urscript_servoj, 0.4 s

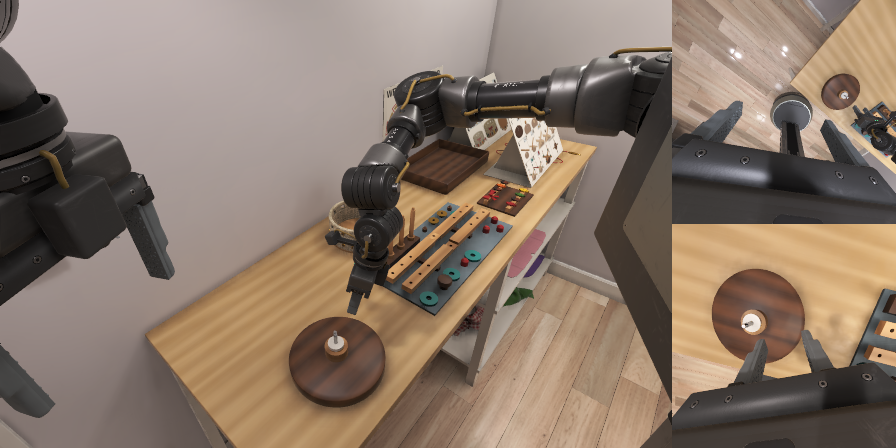R joints 81 27 -108 104 -67 -26 -15, 510 -185 952, 23 0 -97, 0 -100 0, 49. L joints 134 14 -131 74 -77 48 139, 587 236 1352, 0 0 -100, 0 -100 0, 110. Torso joints 893. Camera 367 357 1552, 25 -78 -58, -96 -28 -5
servoj([1.4052, 0.4689, -1.8772, 1.8166, -1.1710, -0.4577, -0.2622]) # right
rq_move(142) # right
servoj([2.3409, 0.2512, -2.2918, 1.2944, -1.3499, 0.8378, 2.4297]) # left
rq_move(0) # left
set_torso([0.893])

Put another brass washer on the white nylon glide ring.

servoj([1.3869, 0.7368, -1.9267, 1.9588, -1.0839, -0.4690, -0.4495]) # right
servoj([2.3413, 0.2507, -2.2912, 1.2953, -1.3501, 0.8372, 2.4308]) # left
